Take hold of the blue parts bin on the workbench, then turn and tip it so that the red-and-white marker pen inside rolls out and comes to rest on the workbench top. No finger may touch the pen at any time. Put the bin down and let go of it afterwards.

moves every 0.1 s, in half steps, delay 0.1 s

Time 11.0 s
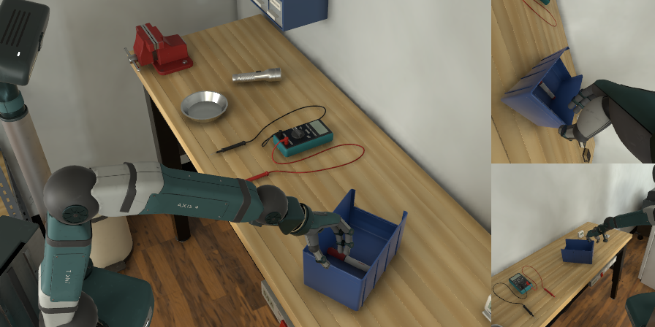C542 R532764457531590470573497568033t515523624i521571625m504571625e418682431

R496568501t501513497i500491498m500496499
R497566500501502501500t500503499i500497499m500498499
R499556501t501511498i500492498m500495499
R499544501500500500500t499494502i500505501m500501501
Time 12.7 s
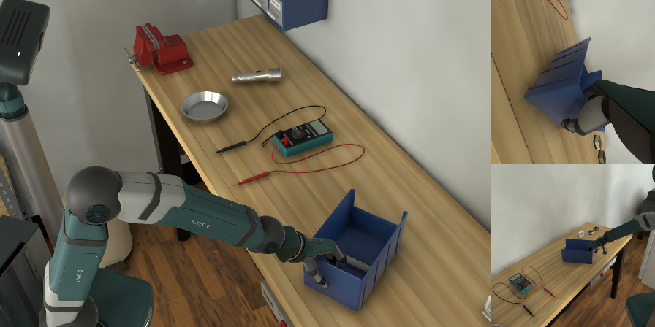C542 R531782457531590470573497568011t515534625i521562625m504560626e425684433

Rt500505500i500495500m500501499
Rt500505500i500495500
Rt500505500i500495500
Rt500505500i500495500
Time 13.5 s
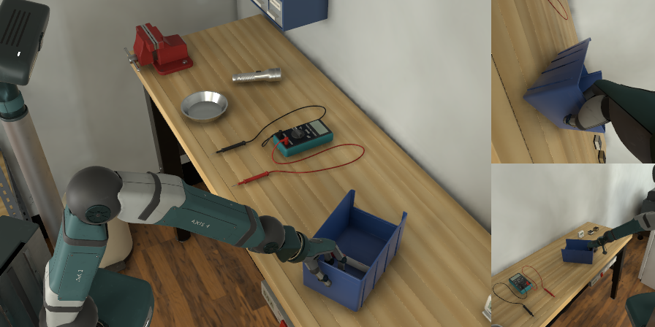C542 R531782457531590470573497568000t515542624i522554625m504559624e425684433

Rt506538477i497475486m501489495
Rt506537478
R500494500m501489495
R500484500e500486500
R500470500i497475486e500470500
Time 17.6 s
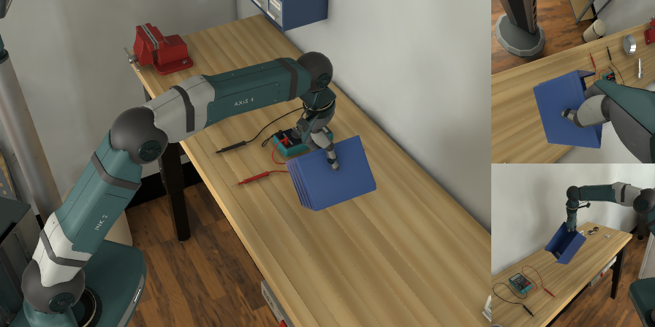C542 R536727496562573472448565555000t526546623i520556625m503552621e444669453

R501500540493440490500
R501502540494440487500
R501504537495442483500t497531482i499470483
R501508537497444479500
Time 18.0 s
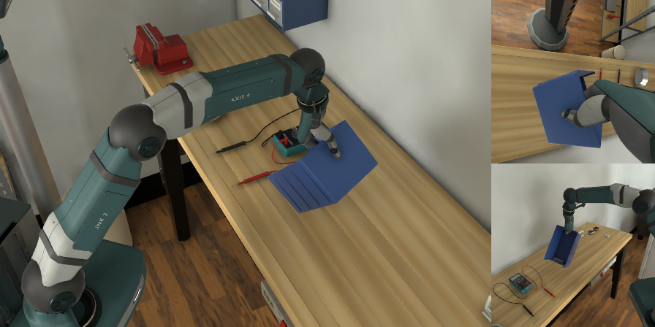C542 R538727505575566498436573525000t525546623i520556625m504553622e442668455

R501512534499446474500t496531482
R501518531500450467500
R499526525506456459500t494531482
R497532521511464452500
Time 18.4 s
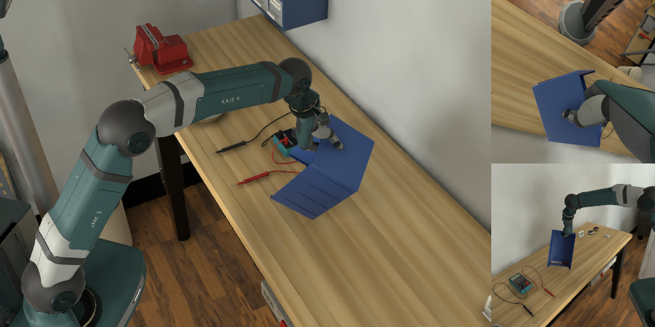C542 R539730512581553524445583503000t525546623i521556626m504553622e438665453

R496534514516474448500
R497534511518482449500t493530483
R497530508521488452500
R496522504521494457500t492531483
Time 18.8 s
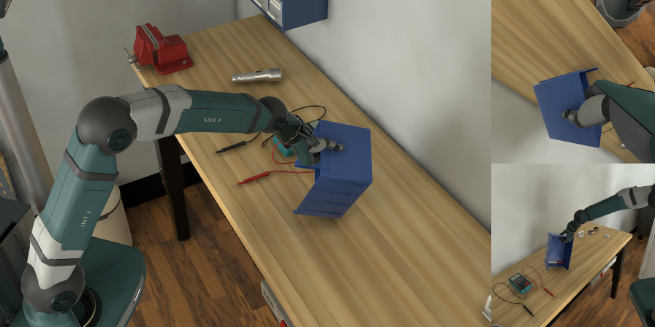C542 R539736516587514546481598504000t524546623i521556626m504553622e431660450

R496514501523498463500
R497508500522500467500t492532481
R500506500520500471500
R500502500520500474500
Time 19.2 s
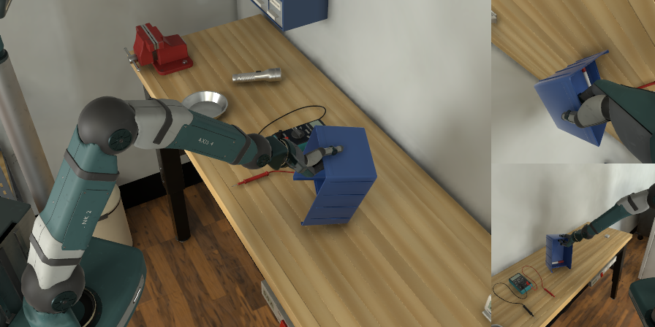C542 R539738517586485548507598519000t522544624i521555625m504553622e433662451

R500498500517500477500t492533480
R499496501515500478500
R500498500515500478500t491533480m501495497
R500498500515500478500
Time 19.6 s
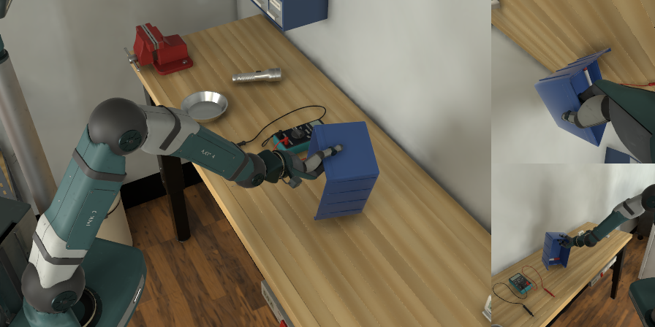C542 R539737517582465545522593530000t522544624i521555625m504553622e437665454

R501500501514500477500
R500500500512500481500t491534480i498471484
hold
hold
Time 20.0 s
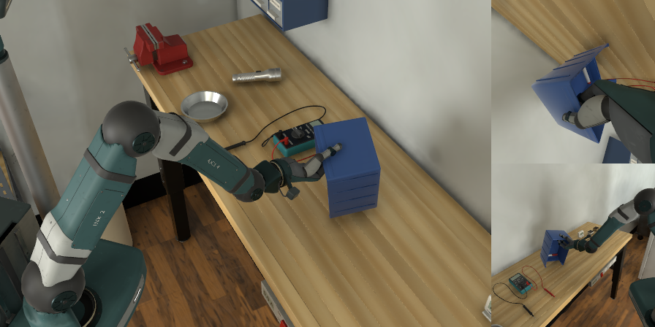C542 R539737517577452541534586538000t520543624i521555625m505555622e440668456

hold
R500498500500500497500
hold
R500496500505500493500
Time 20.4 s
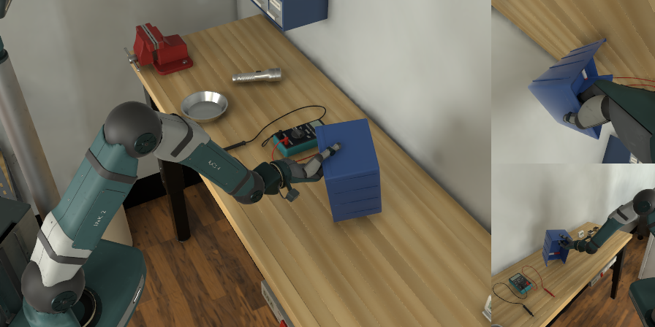C542 R539737517577450541535586538000t517543624i521555625m505556623e441669456

R500496500508500488500
R501498501509500486500
R501500501509500486500
R500500500509500486500t494534480i497472484
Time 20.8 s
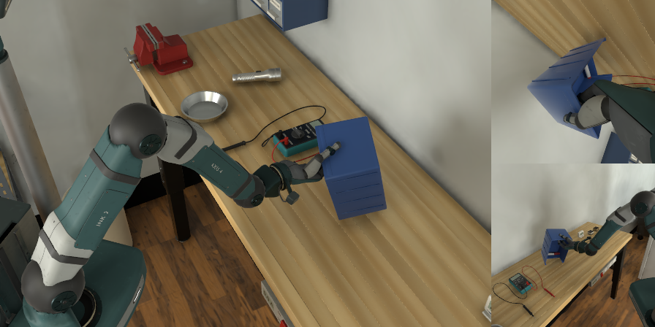C542 R539737517573444539540581542000t517543624i521555625m505556623e444672458

R500500500508500485500
R500500500508500485500
R500502500509500486500
R500502500509500486500
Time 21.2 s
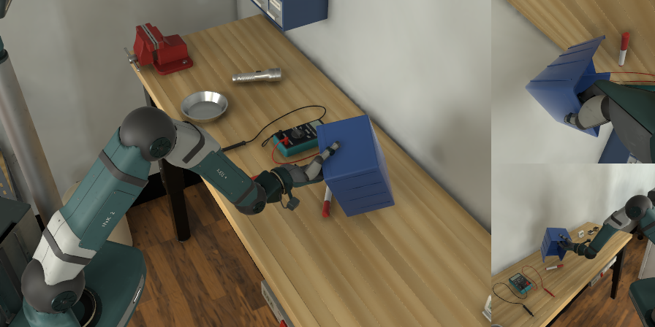C542 R539737517567435535548575547000t514543624i522554625m505557623e447676461

R500504500509500486500t499534480i497474485
hold
R500500500502500496500t502534481i497475486m500490496
hold
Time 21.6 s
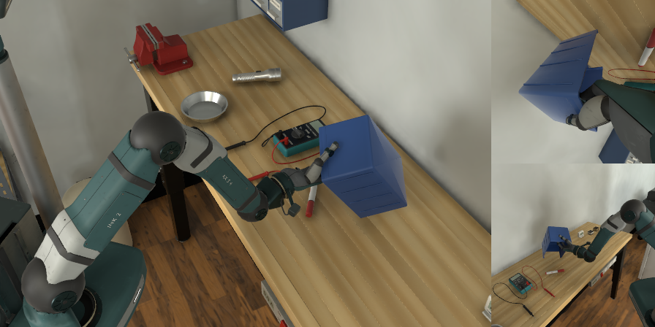C542 R539738517563429532552569550000t511543624i521553624m505557623e449679462

hold
hold
Rt504534481
hold
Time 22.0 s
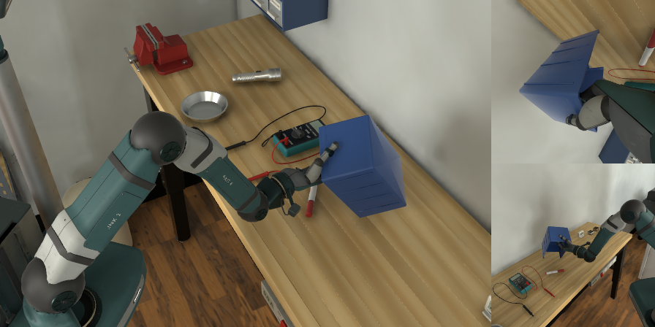C542 R539738517563429532552569550000t511543624i521553624m505557623e449679462

R499496501
hold
Rt505535481
hold
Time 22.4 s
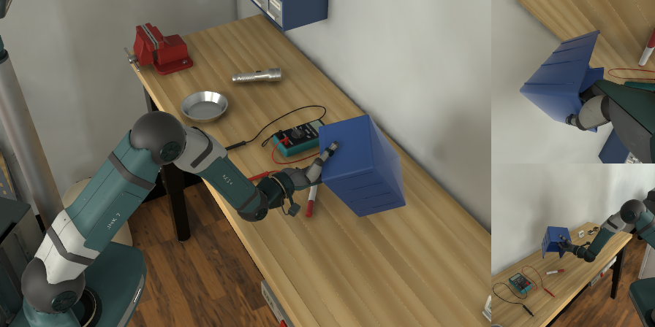C542 R539738517563429532552569550000t511543624i521553624m506557623e449679462

hold
R499468499492500512500
R497444497481500527500
R492436494477500540500t506535480
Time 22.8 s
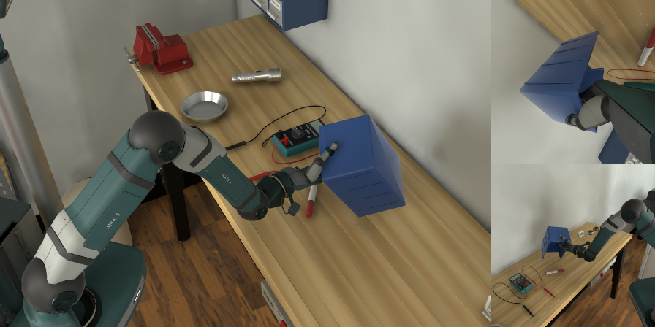C542 R540734517568435535547575547000t512543624i521553624m506557623e443671458

R492452491475500547500
R497468494474502552500
R499480496473504554500
R497482494473504554500t507535480
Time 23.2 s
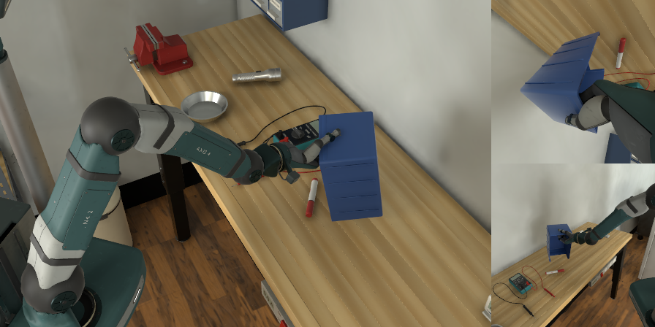C542 R539727516585470543517593531000t512543624i521553624m506557623e429659448

R497482494474506555500
R499482493474508555500
R500484492477512555500
R502484487481518554500
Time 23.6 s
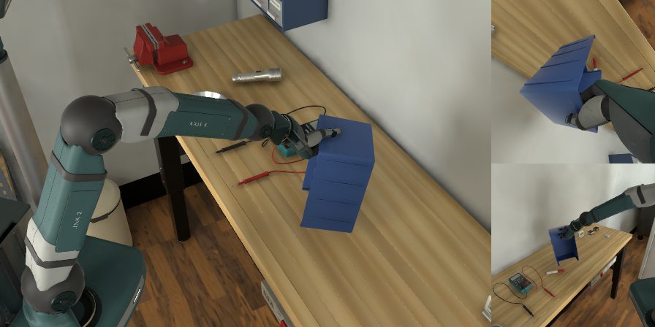C542 R538726515590508542484598515000t512543624i521553625m506557623e427658447

R501486483486526553500
R503490479490534549500t508534481i497474485m499490495
R503496473493542544500
R503498470498548537500
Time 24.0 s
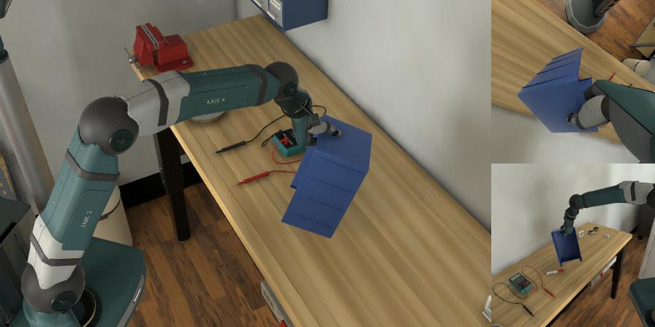C542 R538724512585546524450586511000t513544623i521554625m505557624e434662451

R502500466503554530500
R502502463506558522500
R502502463508558517500
R502502463509558513500
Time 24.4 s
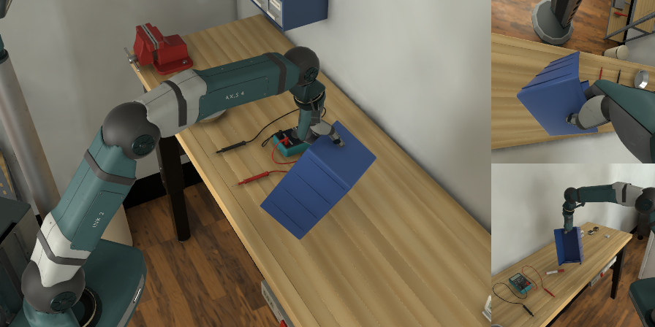C542 R538725503574566491441572537000t513544623i522554625m504558624e442668454

R502502463509560510500
R501502462511560509500t509533481i497473484
R501502462511560509500
R499504460511558506500
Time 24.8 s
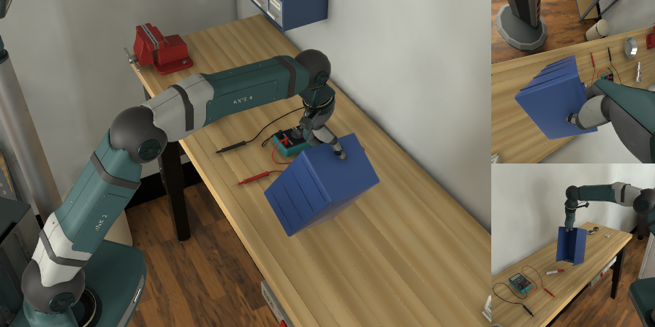C542 R538726495562572469455565562000t513544623i522554625m504558624e444669453

R501506462514558504500
R501508459514560501500
R501510459516560499500t510533482
R501512459519558497500
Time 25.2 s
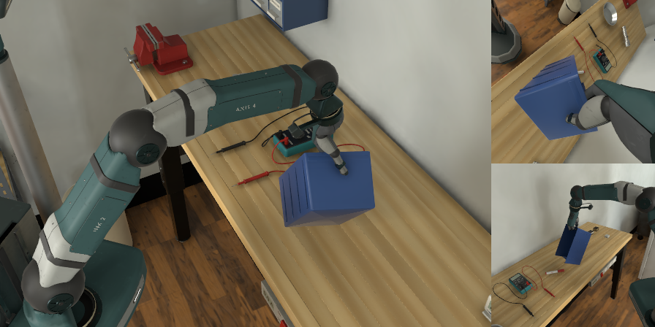C542 R538727486542578454484556581000t513544623i521554625m504558624e444668449

R499514460520556495500
R498518459522556494500
R498520459522556491500t511533481
R498526459525554489500
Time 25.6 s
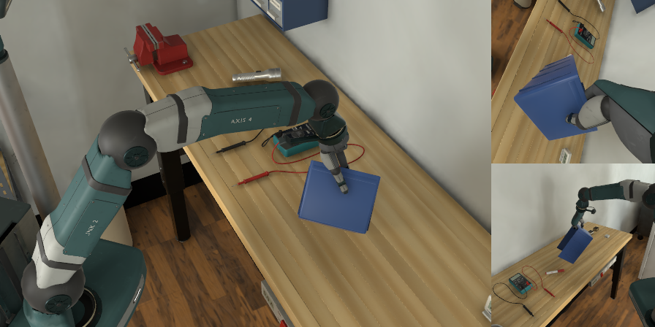C542 R538732476522585452527542586000t513544623i521554625m504558624e439663442

R497536460528550483500
R495550464530544476500
R493564471530538468500
R493580480527526465500t512533481m501487493
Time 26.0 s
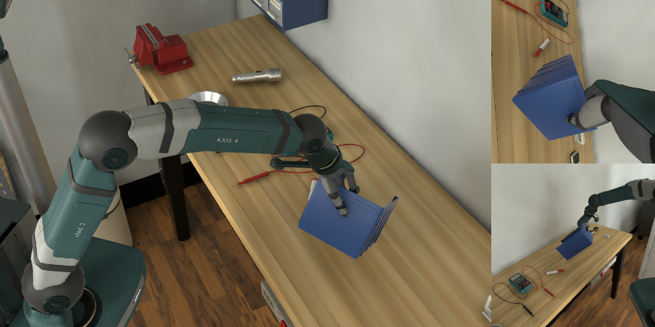C542 R537742468518591462561520577000t513544623i521554625m504559624e432658437

R492590488522516467500
R493580495511506479500
R494562500505502490500
R494548500t513533481m499485492
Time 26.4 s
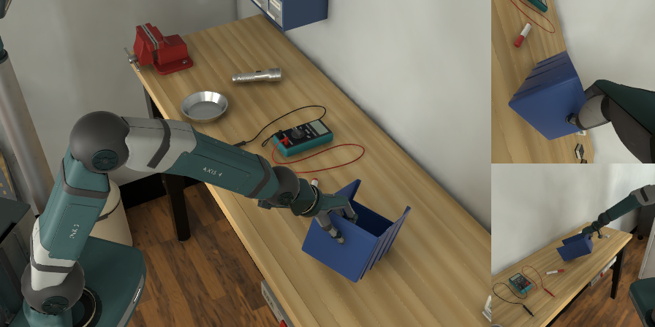C542 R537759465532590471570498571000t513544623i521553625m506559624e434659437

R493544495
R489542491500502500500
R489540488t513533481m500487494
R488538487500502500500
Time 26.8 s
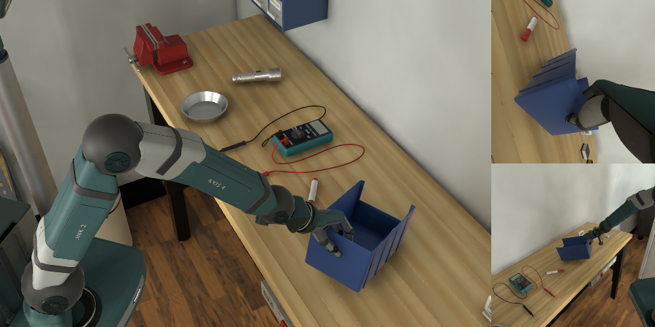C542 R535768463532590471571497571000t513544623i521553625m504558624e438661438

R488536484501502501500
R487534482501504501500t513534480m501490495
R485534481
R487530482500502500500
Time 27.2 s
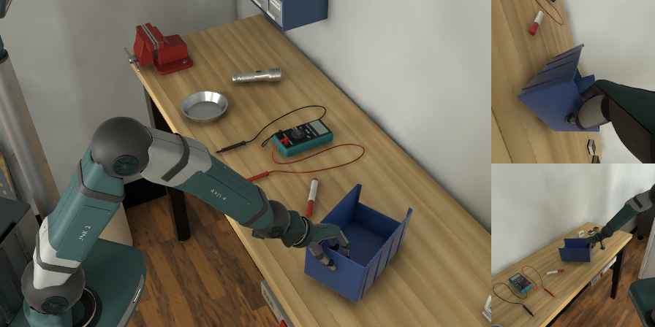C542 R533775460531590471572497569000t514543624i521553625m503557623e440662437

R489522485500502500500
R493512493
hold
hold
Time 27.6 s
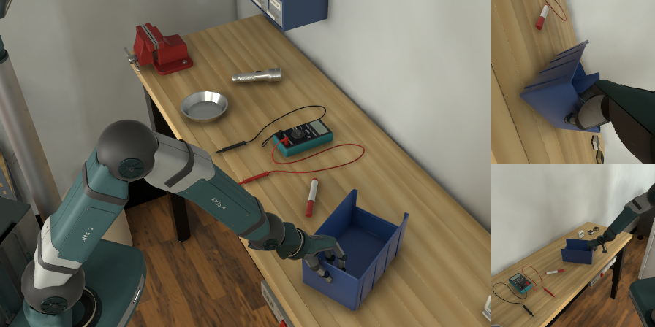C542 R531780458532590470573497568000t514543624i521553625m503557623e442663437

hold
R500500500t510527487i498479489m501493497
R500498500t504510497i499493497m500498499
R500496500t500499500i500501500m500501500
R500490497t500497500i500503500m499503500
R499472499t500496499i500505500m500505500
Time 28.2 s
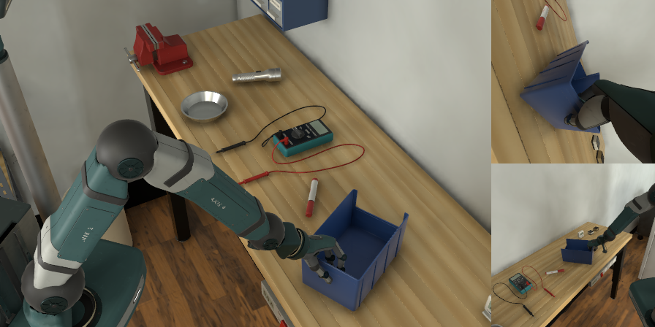C542 R531780458531590470573497568000t514541624i521555625m503558623e442663437

R499454499t501480499i500518500m500514501
R494436500t501468499i500528500m500529501
R492424497t501462500i500536500m501535502
R483416496t500472500i500525500m501525501
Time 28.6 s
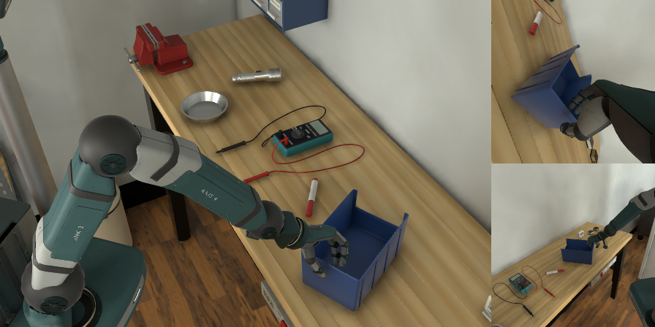C542 R530769457531590470573497568044t515519624i521576625m503578625e436659436

R475414493t500485500m501511500
R462422491
R452436489
R450460489
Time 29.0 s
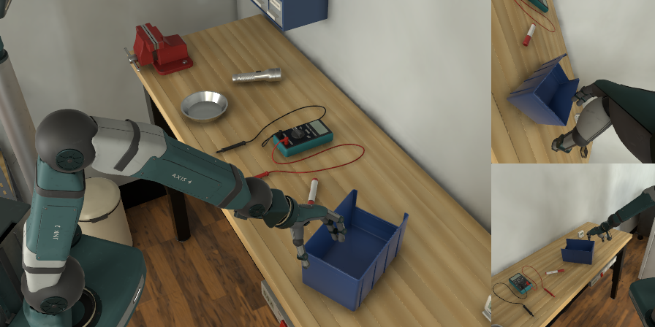C542 R522751456532590471573497568083t515498624i521595625m504596625e417652431

R455478489
R474490491
hold
hold
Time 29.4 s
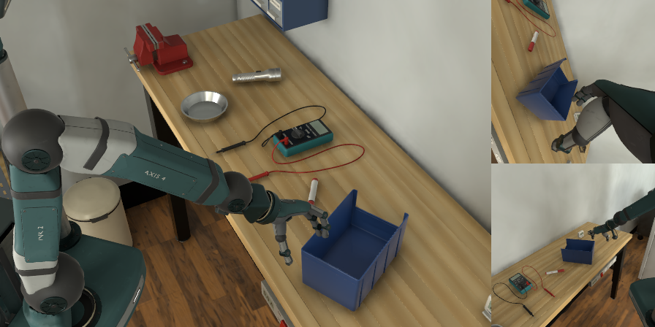C542 R516747454531590471573497568083t515498624i521595625m504596625e410650429

hold
hold
hold
hold
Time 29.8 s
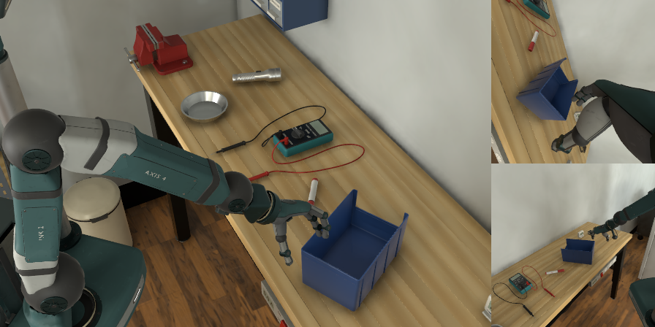C542 R516748454531590470573497568083t515498624i521595625m504596625e410650429

hold
hold
hold
hold
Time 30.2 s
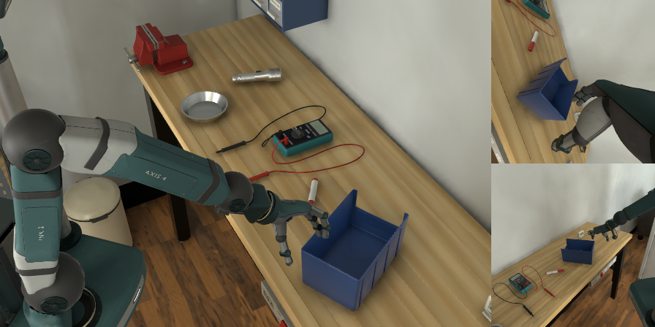C542 R516748454531590470573497568083t515498624i521595625m504596625e410650429

hold
hold
hold
hold
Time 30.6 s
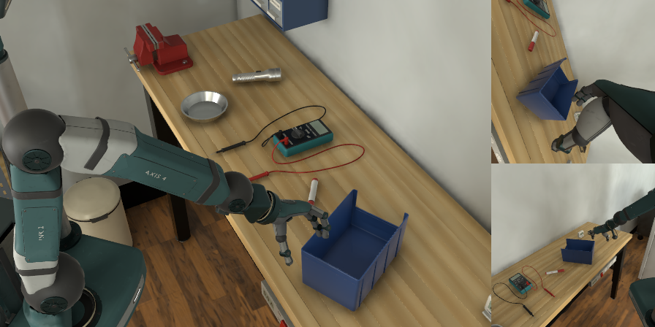C542 R516748454531590470573497568083t515498624i521595625m504596625e410650429

done
